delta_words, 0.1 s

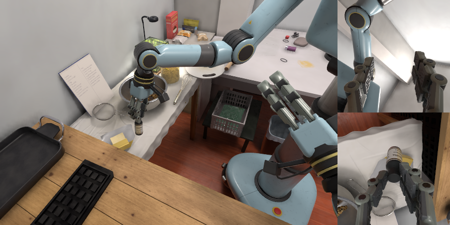R -138 497 473, -25 95 -16, -56 -28 -78, 19. L 207 248 303, -22 -16 96, -72 -64 -27, 60. Camera 670, -4 71 70, 100 5 0

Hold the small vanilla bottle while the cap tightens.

R right 1 down 21 away 5 tipaway 13 ccw 12 close 19 L right 0 tipaway 0
